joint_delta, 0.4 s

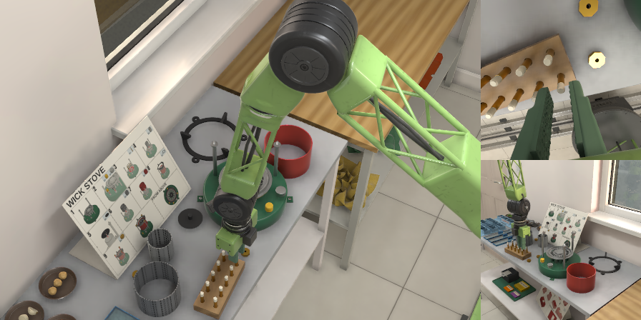R joints -13 47 122 -1 10 13, 712 149 58, 0 0 -100, 0 -100 0, 20. Torso joints 609. Base. Camera 247 925 1445, 33 -57 -75, -86 -51 0

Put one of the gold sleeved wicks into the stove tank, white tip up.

R501513498500489500500 B500500500
